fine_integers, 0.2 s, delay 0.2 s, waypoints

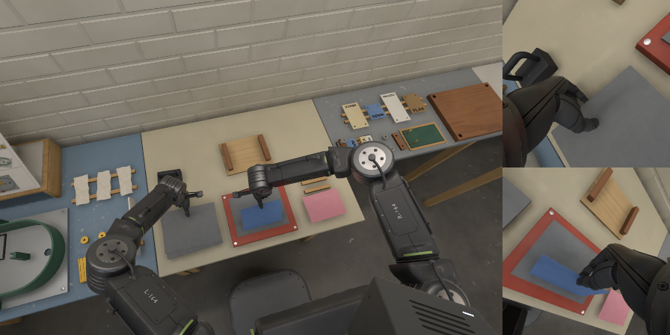R 436 8 930, -57 -6 -82, 82 -18 -55, 0, tips 14 33 106, 15 43 106, 5 37 56, -8 35 50, -18 34 45. L 501 268 847, -56 2 -83, -83 3 56, 19, tips 13 -18 105, 13 -61 105, 5 -36 62, -8 -33 55, -18 -32 50. Base. Camera 205 153 1830, 38 -15 -91, -26 -96 5
43636,848,93045,-20645,-17647,7047,0,1375,3252,10563,1533,4325,10564,546,3660,5586,-825,3472,4993,-1809,3406,4486,50148,26784,84714,18518,-19199,-5902,1882,1256,-1750,10453,1280,-6138,10535,545,-3647,6202,-823,-3346,5513,-1771,-3241,4950,0,0,0

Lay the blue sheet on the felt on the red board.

46962,786,89557,-20707,-17611,7096,6,1280,4269,10255,1604,3347,10219,544,3661,5577,-830,3482,4985,-1787,3408,4473,49700,26808,86225,18507,-19186,-5902,1883,1264,-1759,10454,1299,-6177,10578,468,-3655,6233,-826,-3348,5513,-1729,-3212,4839,8,-12,-1
